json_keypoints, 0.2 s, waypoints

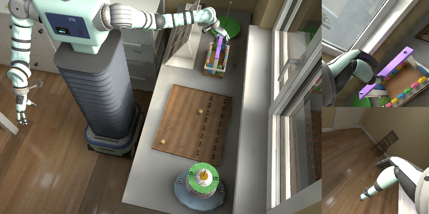R 454 -100 338, 0 0 -100, 100 0 0, 81, tips 13 -10 103, 18 89 104, 3 90 105. L -293 723 217, 0 2 -100, -6 -100 -2, 37, tips 13 -15 104, 17 -64 105, 3 -64 105. Base. Camera 924 659 1405, -50 -14 -85, -22 98 -3
{"right": {"points": [454.2, -100.1, 458.3, 403.9, -100.4, 338.3, 504.5, -100.4, 338.3], "thumb": [12.7, -10.4, 103.3], "index": [17.8, 89.0, 104.3], "middle": [3.4, 89.6, 105.3]}, "left": {"points": [-292.8, 720.1, 337.5, -294.9, 694.2, 216.9, -291.3, 751.2, 218.1], "thumb": [13.1, -14.7, 104.4], "index": [17.5, -64.3, 104.9], "middle": [3.4, -64.5, 105.2]}, "base": [0.0, 0.0, 0.000]}

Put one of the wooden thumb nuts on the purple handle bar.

{"right": {"points": [454.6, -99.9, 458.2, 404.1, -100.1, 338.3, 504.7, -100.1, 338.1], "thumb": [12.6, -10.3, 103.3]}, "left": {"points": [-256.8, 724.3, 345.7, -258.7, 697.8, 225.1, -254.9, 756.0, 226.4], "thumb": [13.2, -13.2, 104.1], "index": [17.5, -65.3, 104.7], "middle": [3.5, -65.3, 105.2]}, "base": [-0.1, 0.1, 0.000]}
